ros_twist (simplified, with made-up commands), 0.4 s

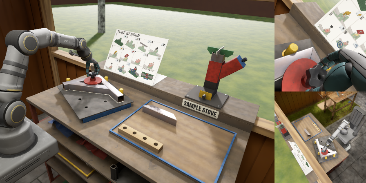R 579 121 126, -11 -1 -99, 99 2 -11, 51, tips 12 7 104, 18 72 106, 4 71 105. Base. Camera -133 -716 604, 72 50 -48, 59 -81 4

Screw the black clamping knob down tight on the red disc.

twist: {linear: {x: -0.002, y: -0.001, z: 0.000}, angular: {x: 0.02, y: 0.01, z: 2.19}}
gripper: {position: 0.051}
thumb: {thumb_x: 0.000, thumb_y: 0.000, thumb_z: 0.000}
index: {index_x: 0.000, index_y: 0.000, index_z: 0.000}
middle: {middle_x: 0.000, middle_y: 0.000, middle_z: 0.000}
cmd_vel: {linear: {x: 0.000, y: 0.000}, angular: {z: 0.000}}
